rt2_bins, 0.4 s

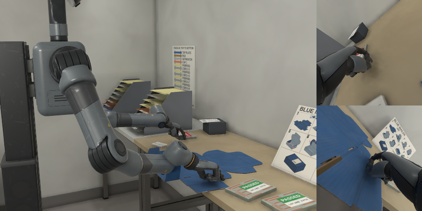R 580 -171 794, 27 -10 -96, 96 13 26, 0, tips 35 77 94, 30 110 121, 6 41 65, -13 37 59. L 653 408 810, 10 11 -99, -91 -40 -14, 0, tips 35 -77 94, 29 -109 121, 6 -41 65, -13 -37 59. Base. Camera -3 -1288 1344, 31 93 -18, 95 -32 -2

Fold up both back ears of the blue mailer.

0 128 128 128 128 128 128 255 128 128 128 128 128 128 128 128 128 128 128 128 128 121 138 128 128 128 255 128 128 128 128 128 128 128 128 128 128 128 128 128 128 128
